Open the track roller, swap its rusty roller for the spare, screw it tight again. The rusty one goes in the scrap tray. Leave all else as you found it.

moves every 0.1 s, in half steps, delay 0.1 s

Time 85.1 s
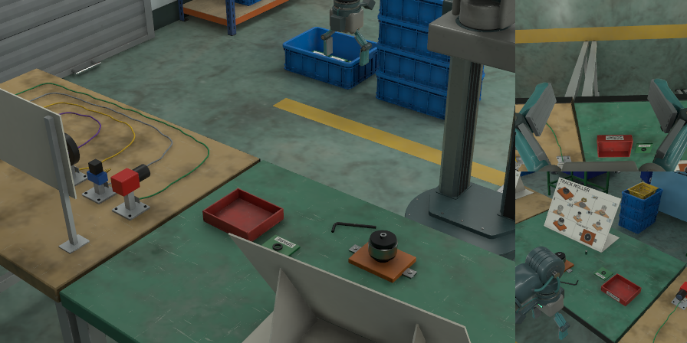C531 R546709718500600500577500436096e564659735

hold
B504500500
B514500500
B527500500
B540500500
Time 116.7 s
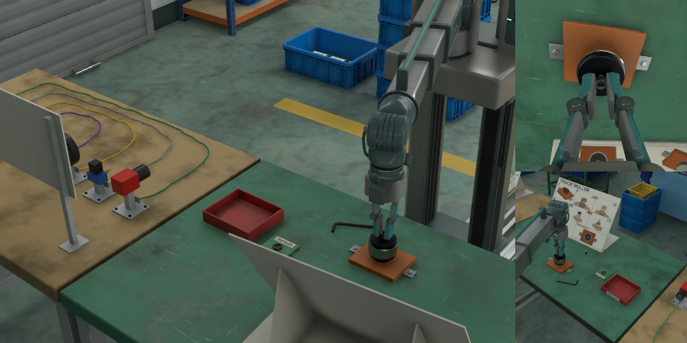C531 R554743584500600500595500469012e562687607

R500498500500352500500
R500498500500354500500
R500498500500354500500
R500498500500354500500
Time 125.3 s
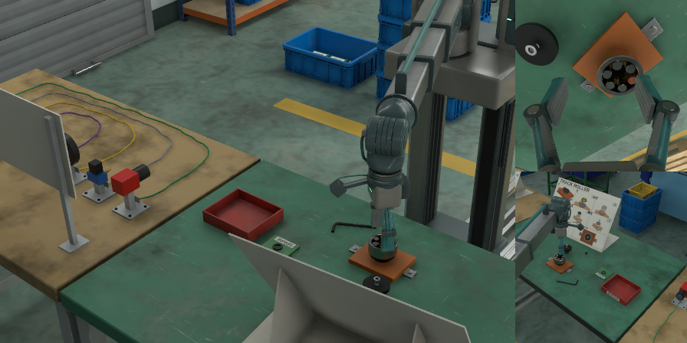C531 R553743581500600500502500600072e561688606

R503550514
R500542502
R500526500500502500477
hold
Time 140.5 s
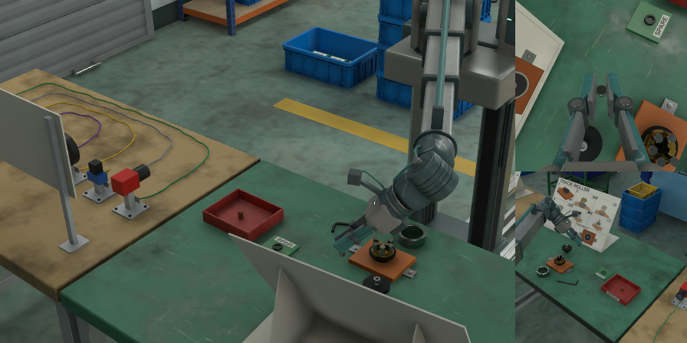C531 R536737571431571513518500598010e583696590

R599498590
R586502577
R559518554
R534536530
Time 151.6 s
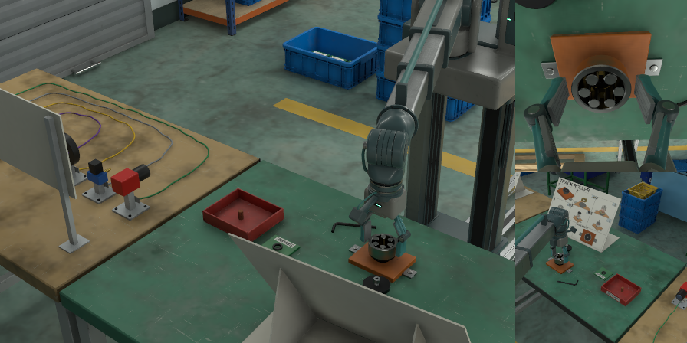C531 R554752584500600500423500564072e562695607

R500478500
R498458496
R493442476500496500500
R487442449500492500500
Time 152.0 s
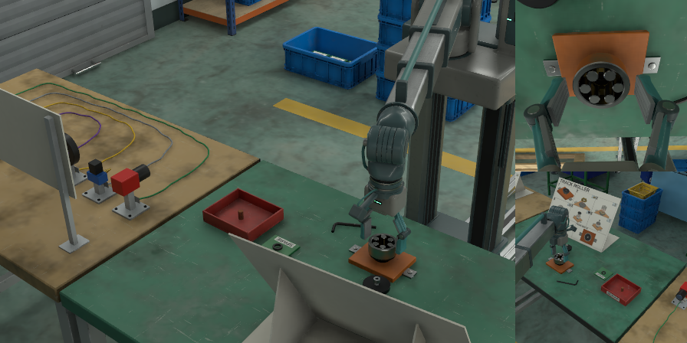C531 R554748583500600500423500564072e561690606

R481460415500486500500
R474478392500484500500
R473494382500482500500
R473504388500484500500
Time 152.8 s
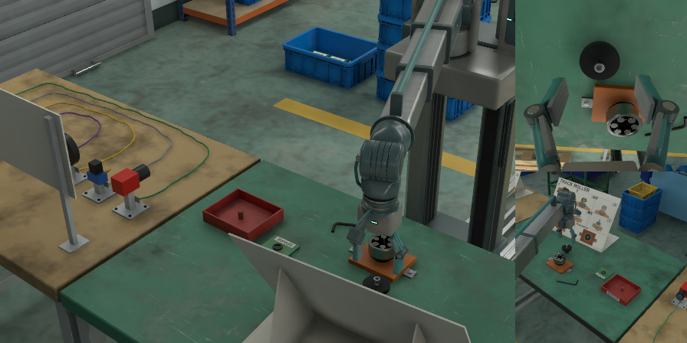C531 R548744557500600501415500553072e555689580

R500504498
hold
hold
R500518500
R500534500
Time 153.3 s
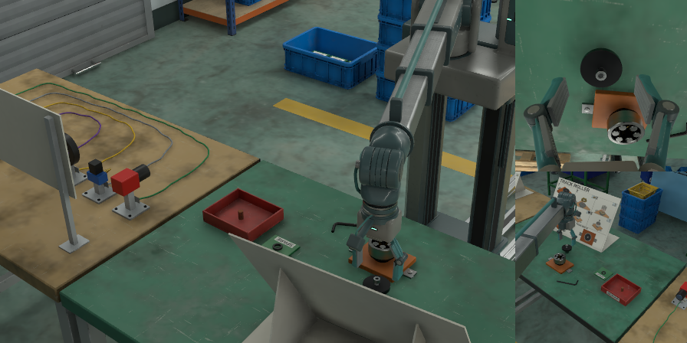C531 R548746556500600500415500553072e555690580

R500546500
R500544500
R500534500
R500522500
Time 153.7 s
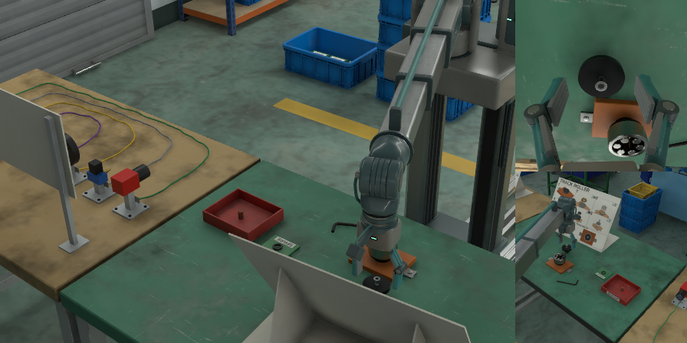C531 R548752556500600500415500553072e555696580

R500512500
R500506500
hold
R500502500500500500471
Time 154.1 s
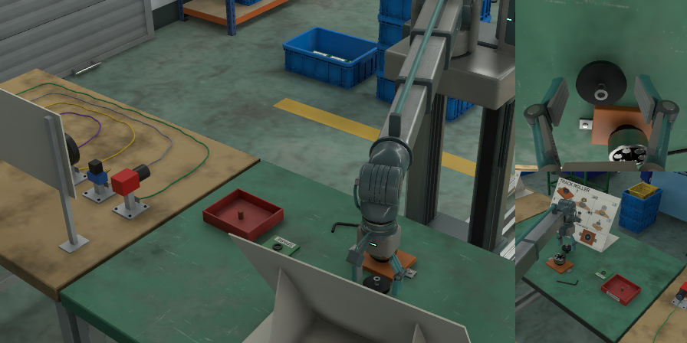C531 R548755556500600500415500553072e555698580

hold
R500500500
hold
hold
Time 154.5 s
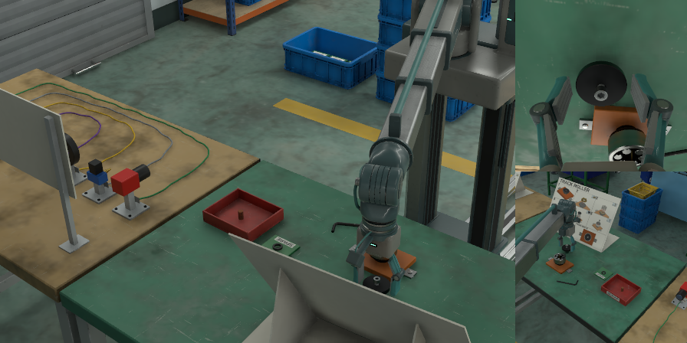C531 R548755556500600500415500553053e555698580

hold
hold
hold
hold
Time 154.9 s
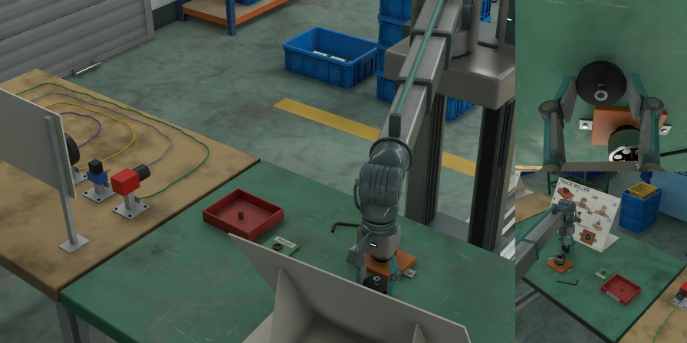C531 R548755556500600500415500553053e555698580

hold
R500472500
R500442502
R505406516
R510388539
R519410579
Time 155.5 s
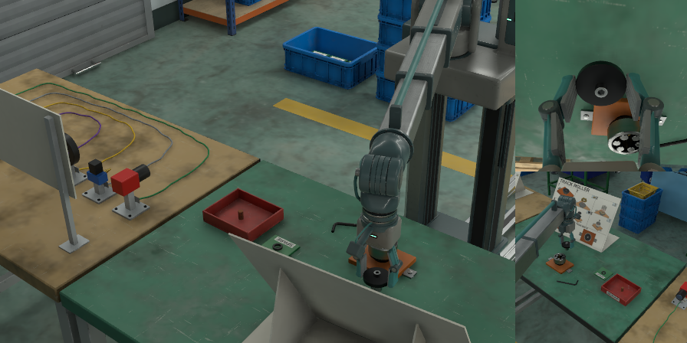C531 R548743558500600500415500553053e556687582

R527444616
R530478630
R529494620
R521512583
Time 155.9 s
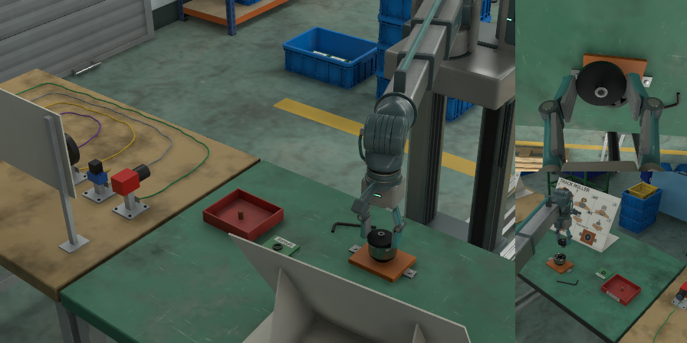C531 R552736575500600500415500553053e560681601

R511528547
R505528518
hold
R500504500
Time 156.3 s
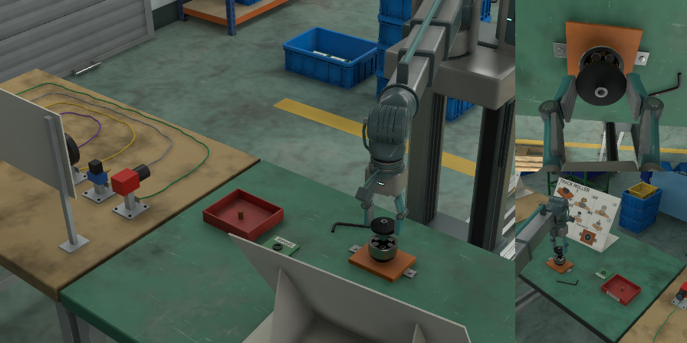C531 R554740584500600500415500553053e562685607

hold
hold
R500500500
R500502500
R500504500
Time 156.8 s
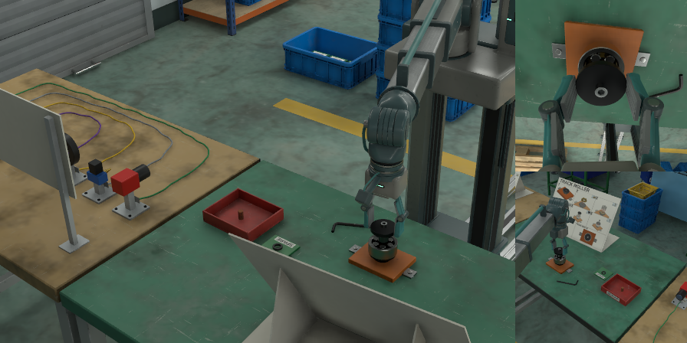C531 R554740583500600500415500553053e562685607

R500506500
R500506500
R500506502
R500506500
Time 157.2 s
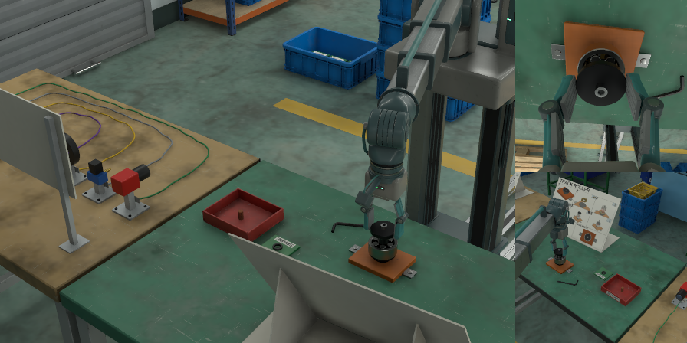C531 R554741583500600500415500553053e562686607

R500508500
R500510500
R500510500
R500510500
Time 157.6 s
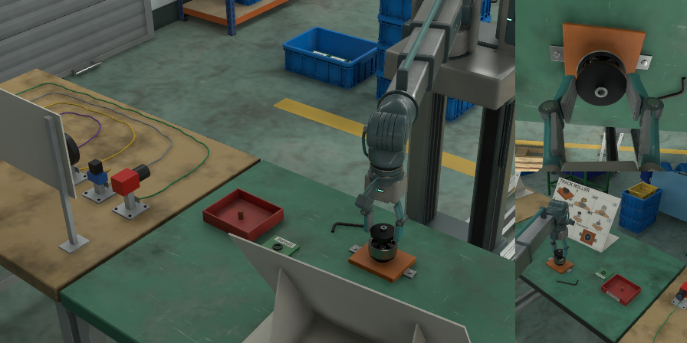C531 R554743583500600500415500553053e562688607

R500510500
R500510500
R500510502
R500510502
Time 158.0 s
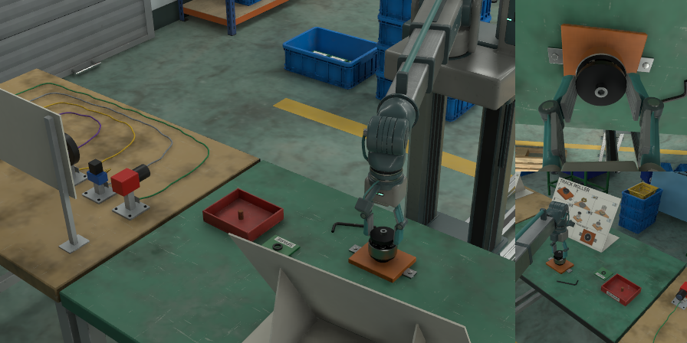C531 R554745584500600500415500553053e562689607

R500510500
R500508500
R500506500
R500506500
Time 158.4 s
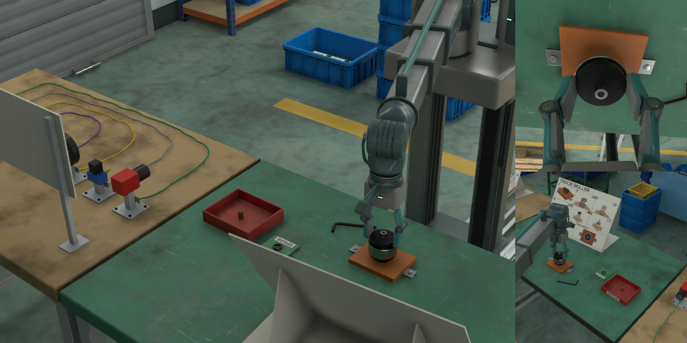C531 R554747584500600500415500553053e562691607

hold
hold
R500502500500500500511
hold
hold
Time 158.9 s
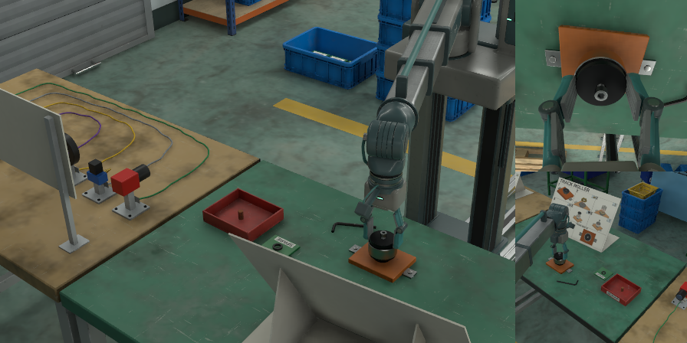C531 R554747584500600500415500553053e562691607

hold
hold
hold
R500498500
R500482500
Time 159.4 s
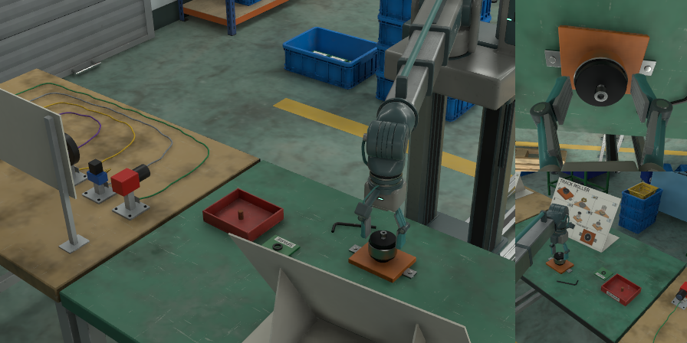C531 R554747584500600500415500553064e562691607

R502468500500498500460
R502470500500498500460
R502482502500500500460
R500494500
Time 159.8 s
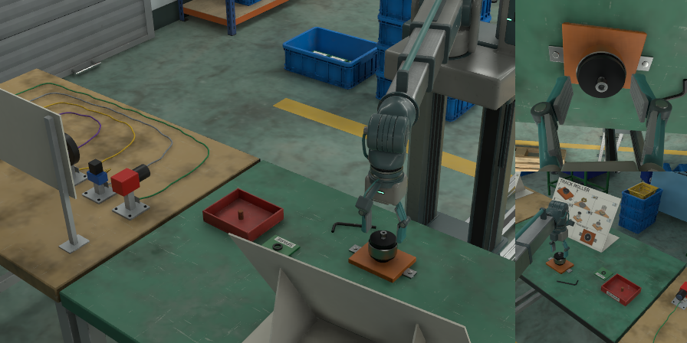C531 R554743584500600500415500553049e562688607

R500498500500500500460
R500500500500500500464
hold
hold
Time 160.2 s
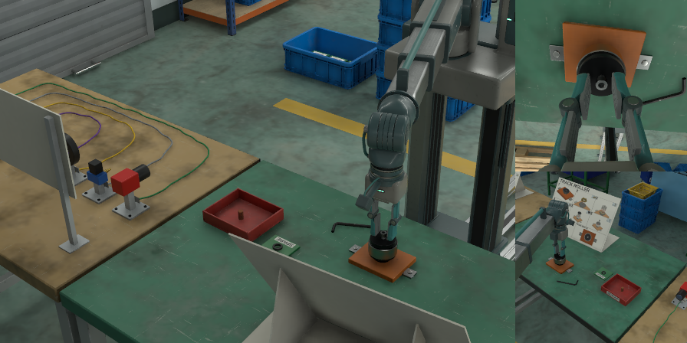C531 R554743584500600500415500553015e562687607

hold
hold
hold
hold
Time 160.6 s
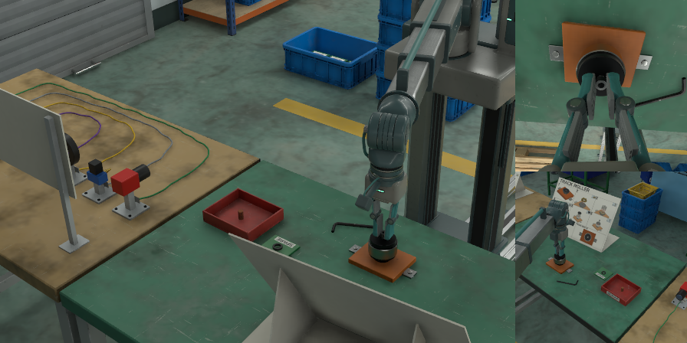C531 R554743584500600500415500553012e562687607

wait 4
R502500500500550500500
R502500500500598500500
R502500500500638500500
R502500500500650500500
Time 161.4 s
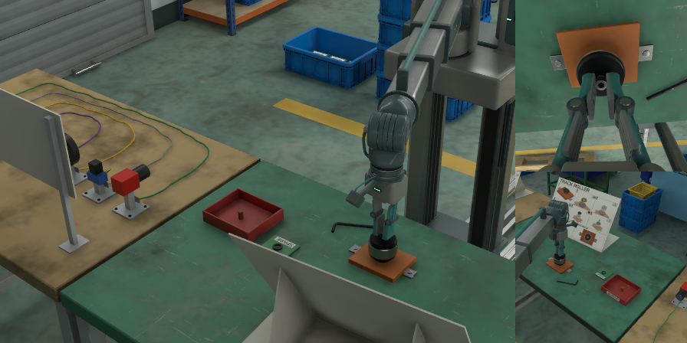C531 R554743584500600500444500583012e562687607

R502500500500654500500
R502500500500656500500
R502500500500656500500
R502500500500656500500
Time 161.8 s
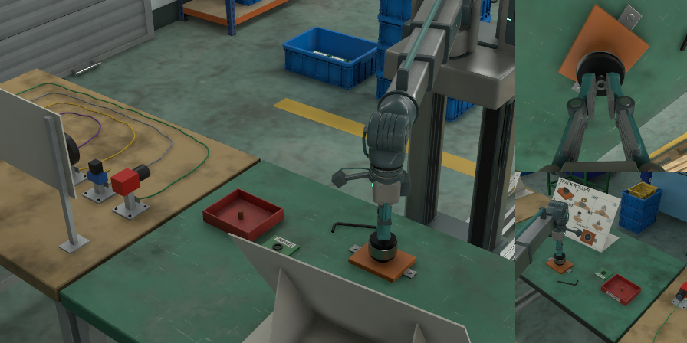C531 R554743584500600500530500596012e562688607

R502500500500656500500
R502500500500656500500
R502500500500656500500
R502500500500656500500
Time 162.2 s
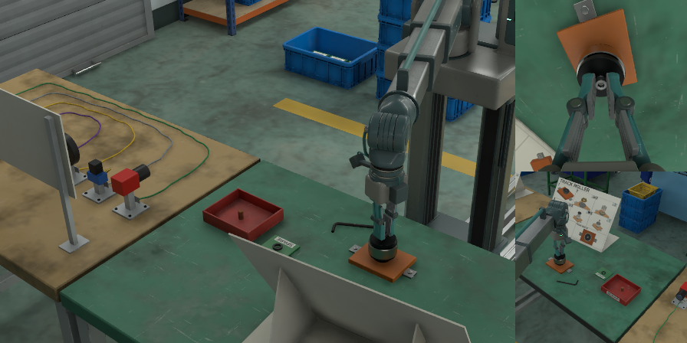C531 R554743584500600500593500537012e562688607

R502500500500656498500
R502500500500656498500
R502500500500656500500
R502500500500656500500
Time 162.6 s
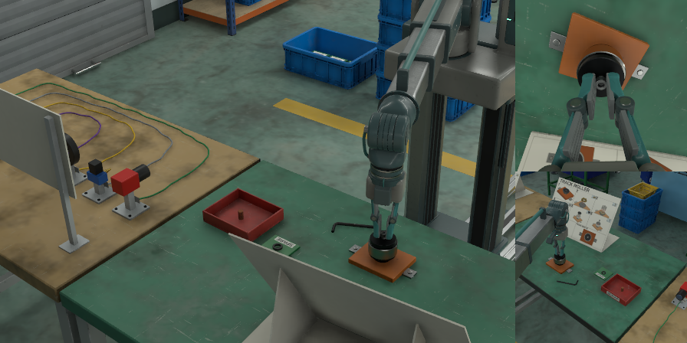C531 R554743584500600500587500450012e562688607

R502500500500656500500
R502500500500658500500
R502500500500658500500
R502500500498656500500
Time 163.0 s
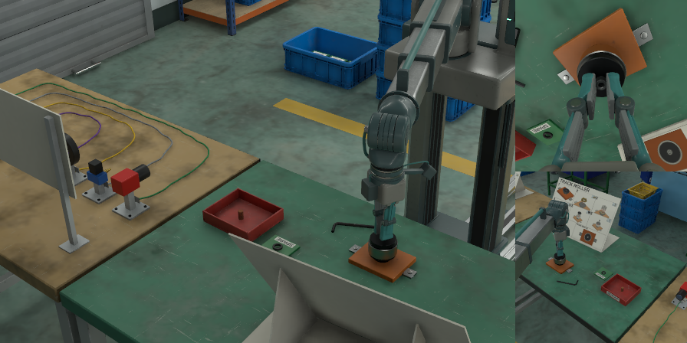C531 R554743584500600500515500401012e562688607

R502500500498656500500
R502500500498656500500
R502502500500656500500
R502502500500654498500
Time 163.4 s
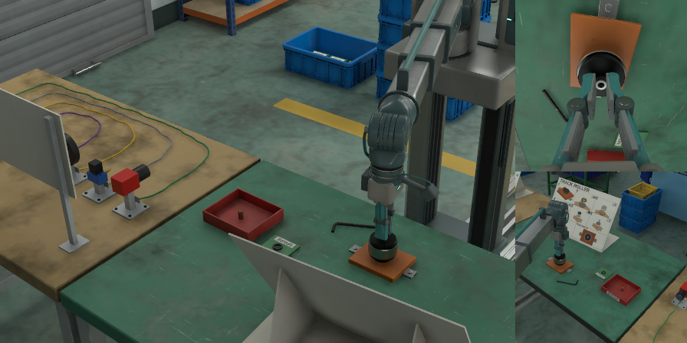C531 R554743584500600500432500426011e562688607

R502502500500642498500
R502502500500624500510
R502502500500596500508
R502502500500562500500
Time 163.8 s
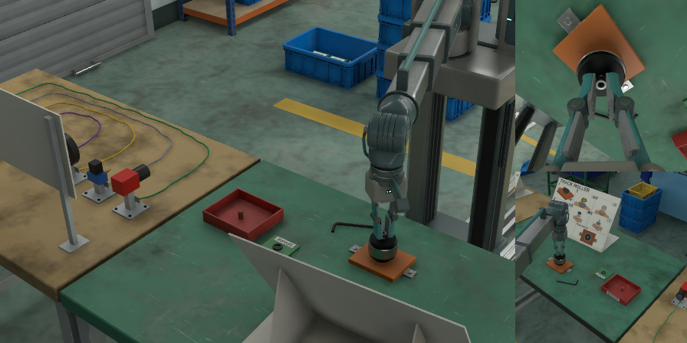C531 R554743584500600500400500496020e562688607

R500502500500492500500
R498500500500422500500
R500500500500372500500
R500500500500352500500
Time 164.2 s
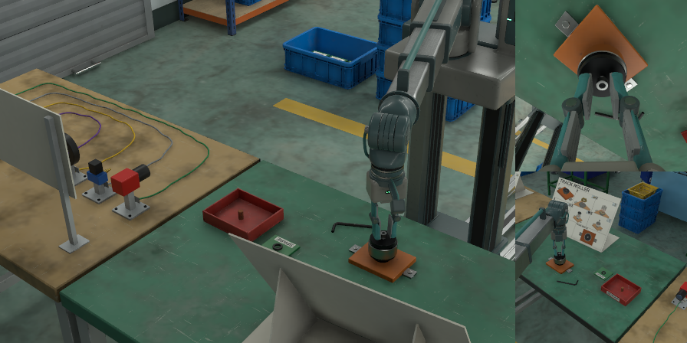C531 R554743584500600500406500467019e562688607

R500500500500346500500
R500500500500344500500
R500500500500344500500
R500500500500344500500
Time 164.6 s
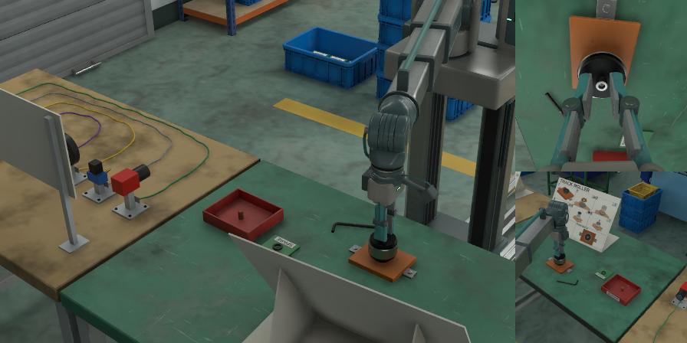C531 R554743584500600500466500406019e562688607

R500500500500344500500
R500500500500344500500
R500500500500344500500
R500500500500344500500
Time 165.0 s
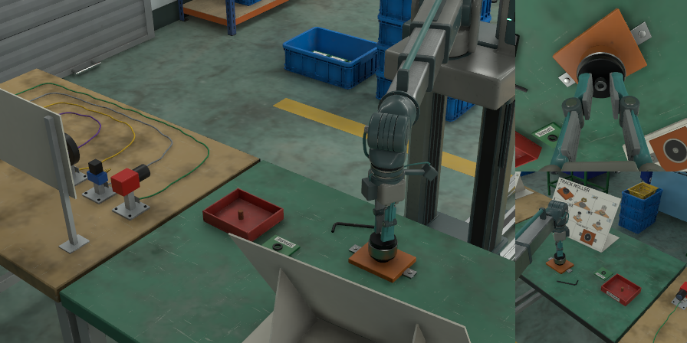C531 R554743584500600500552500415019e562688608

R500500500500344500500
R500500500500344500500
R500500500500344500500
R500500500500342500500
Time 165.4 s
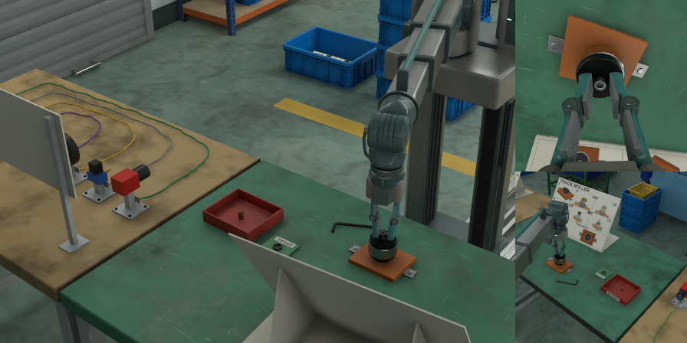C531 R554743584500600500599500487019e562688607

R500500500500342500500
R500500500500344502500
R500500500500344502500
R500500500500344500500
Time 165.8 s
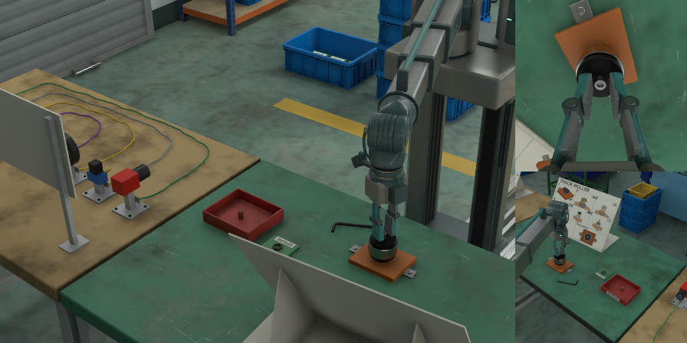C531 R554743584500600500564500577019e562688607

R500500500500344500500
R500500500500344500500
R500500500500344500500
R500500500500344500500
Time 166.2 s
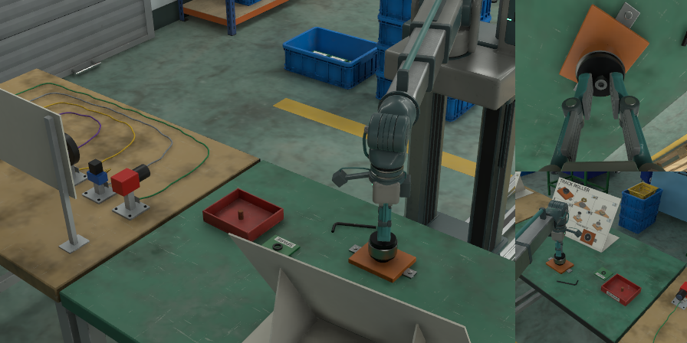C531 R554743584500600500491500600019e562688607

R500500500500344500500
R500500500500352500487
R500500500500392500500
hold
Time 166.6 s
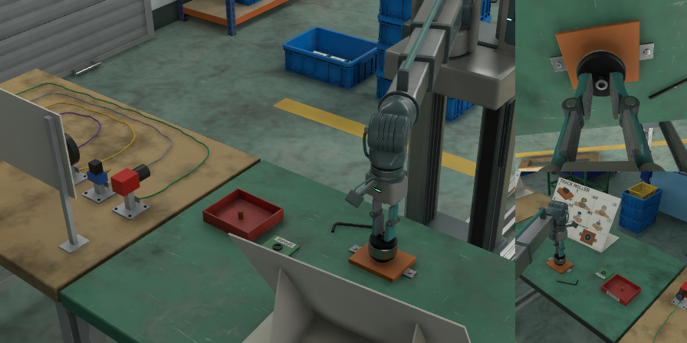C531 R554743584500600500420500560015e562688607

R500500500500478500500
hold
hold
hold
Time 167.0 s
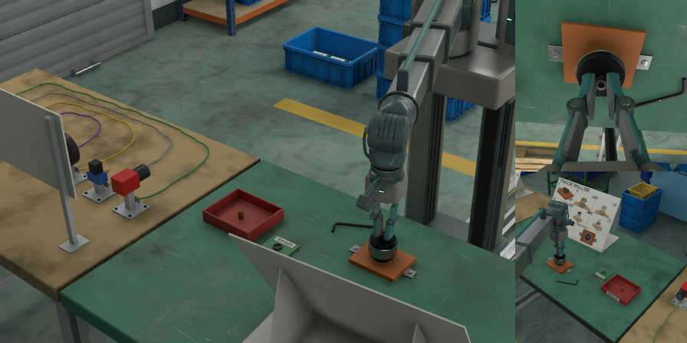C531 R554743584500600500415500552012e562688607

hold
R500500498500550500500
R500500498500600500500
R500500500500638500500
R500500500500652500500
